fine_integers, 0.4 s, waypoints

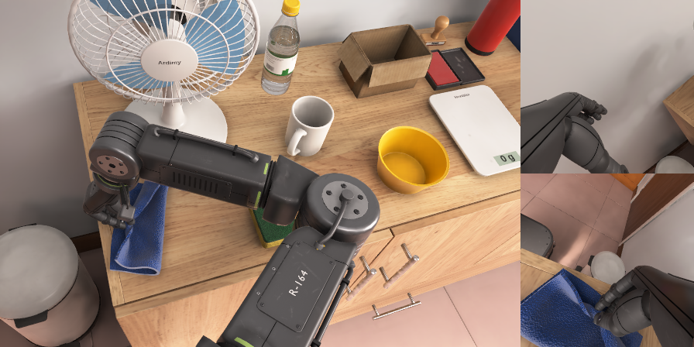R 434 -194 27, -13 -36 -92, 31 87 -39, 0, tips 13 31 104, 19 44 106, 3 44 105, -11 44 103, -25 45 93. L 579 -15 356, 0 0 -100, -100 0 0, 81, tips 13 10 103, 18 -89 104, 3 -90 105, -11 -90 102, -24 -88 86. Camera 64 -219 731, 47 -27 -84, -33 -94 12
43419,-19434,2677,-5100,-29761,5976,34,1336,3123,10436,1926,4412,10586,300,4422,10484,-1143,4363,10271,-2455,4470,9272,57867,-1517,35553,22233,-22193,-48,8060,1267,1034,10330,1773,-8903,10426,334,-8952,10525,-1053,-9012,10209,-2365,-8789,8573

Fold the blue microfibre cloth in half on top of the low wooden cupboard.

43298,-19704,4109,-5106,-29762,5968,3432,1236,1523,10436,1826,6312,10586,300,6257,10460,-1022,6233,10203,-2269,6436,9153,57862,-1511,35548,22239,-22191,-27,8060,1267,1034,10330,1773,-8903,10426,334,-8952,10525,-1053,-9012,10209,-2365,-8789,8573
